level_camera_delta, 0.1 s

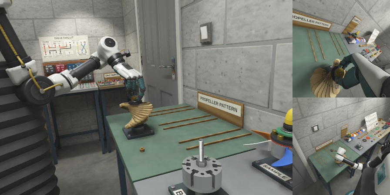R -58 167 759, -1 100 1, 84 1 -54, 27, tips 16 26 124, 24 67 125, 6 68 125, -10 42 56, -22 42 51. Base. Camera 322, -2 22 97, 100 7 0

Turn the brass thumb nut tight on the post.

R500500500499511500485t500515496i499492498m499493498r500501499l500500500 B500500500
